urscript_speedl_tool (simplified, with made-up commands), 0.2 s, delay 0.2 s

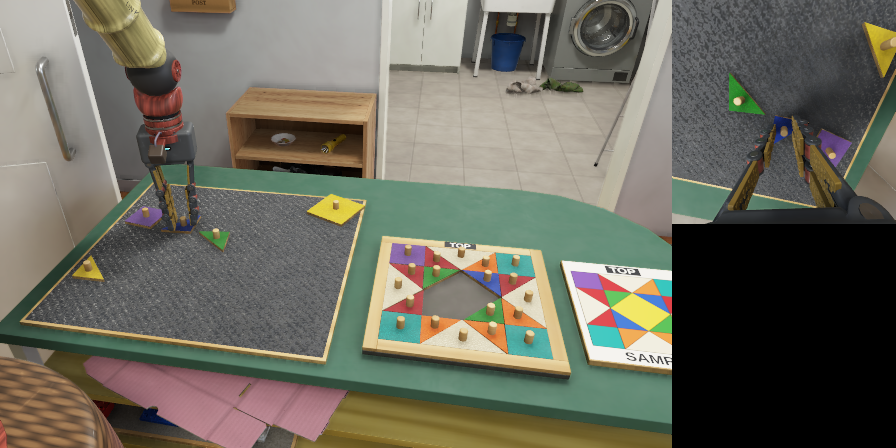R -299 542 862, 0 100 0, -99 0 -13, 26. Camera 1430, -1 55 84, 100 1 0

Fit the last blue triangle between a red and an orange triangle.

speedl(in_tool([0.000, 0.000, 0.000, 0.00, 0.00, 0.00]), a=5)
rq_move(239)
